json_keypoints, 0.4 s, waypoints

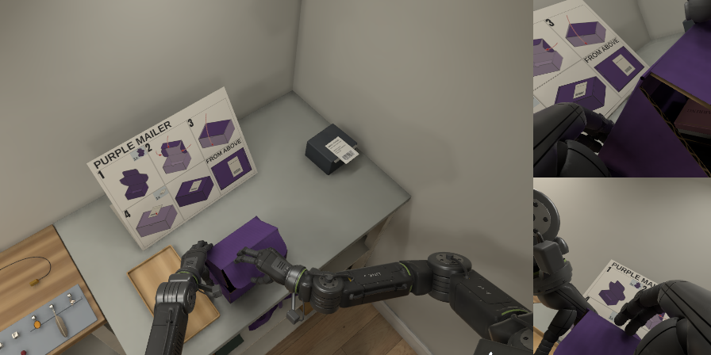R 536 82 152, 50 46 -73, 74 22 64, 52, tips 13 7 105, 20 72 105, 5 71 105, -8 34 56, -18 33 50. L 622 144 68, 4 -35 -94, -90 40 -18, 81, tips 13 10 103, 17 -91 103, 3 -90 105, -11 -90 102, -24 -88 85. Base. Camera 202 247 1101, 47 -30 -83, -50 -86 2
{"right": {"points": [475.3, 26.4, 239.7, 509.0, 73.9, 128.7, 562.3, 89.4, 175.1], "thumb": [13.4, 6.7, 104.6], "index": [20.1, 71.6, 105.2], "middle": [5.2, 71.4, 104.9], "ring": [-8.3, 33.7, 55.8], "little": [-17.6, 33.0, 50.5]}, "left": {"points": [617.6, 186.0, 180.6, 577.0, 164.2, 58.9, 667.5, 124.4, 77.4], "thumb": [12.8, 10.4, 103.0], "index": [16.6, -91.3, 103.2], "middle": [3.3, -89.8, 105.1], "ring": [-10.5, -89.9, 102.3], "little": [-23.6, -88.3, 85.5]}, "base": [0.0, 0.0, 0.000]}

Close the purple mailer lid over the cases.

{"right": {"points": [511.0, 29.7, 231.8, 536.7, 76.5, 118.5, 592.9, 92.5, 160.7], "thumb": [13.0, 6.7, 104.4], "index": [20.3, 71.4, 105.2], "middle": [4.9, 72.0, 105.4], "ring": [-8.3, 33.8, 56.0], "little": [-17.3, 33.1, 50.5]}, "left": {"points": [616.9, 185.5, 180.3, 577.5, 163.5, 58.6, 666.7, 124.4, 77.2], "thumb": [12.8, 10.5, 102.9], "index": [18.8, -86.2, 104.5], "middle": [3.1, -90.1, 105.2], "ring": [-10.6, -90.4, 102.5], "little": [-23.6, -87.8, 85.7]}, "base": [-0.2, 0.7, 0.000]}
